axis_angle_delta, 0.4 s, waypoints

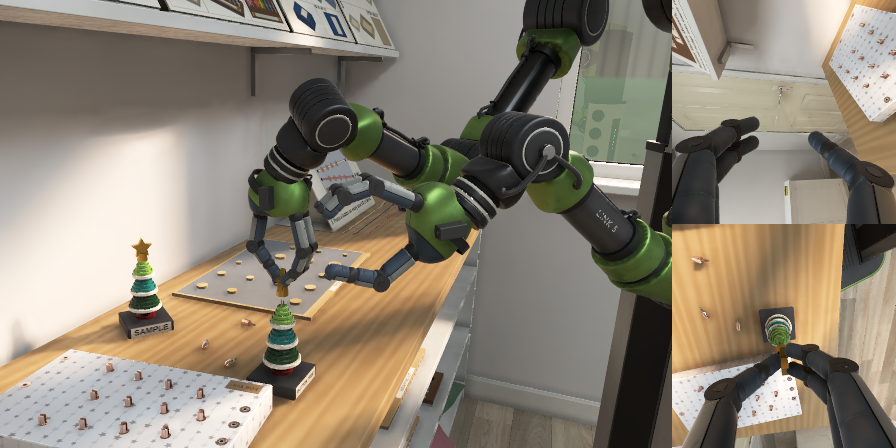R 579 144 981, -7 2 -100, -93 35 7, 2, tips 0 -10 145, 12 9 146, -12 9 146. L 507 338 1092, 96 26 -13, -13 -3 -99, 53, tips 0 35 145, 12 -35 146, -12 -35 146. Base. Camera 512 907 1265, -1 -96 -26, -100 0 4

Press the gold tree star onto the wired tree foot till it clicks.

right position: 0.2 -0.6 -0.6; rotation: 0.33 0.93 -0.14 0.5; gripper: 0.0; thumb: 0.0 2.2 -1.1; index: 0.0 -2.2 -1.2; middle: 0.0 -2.2 -1.2
left position: 0.0 -0.1 0.0; rotation: -0.45 0.79 -0.40 0.6; gripper: 5.3; thumb: 0.0 0.0 0.0; index: 0.0 0.0 0.0; middle: 0.0 0.0 0.0
base: -0.1 0.0 0.1
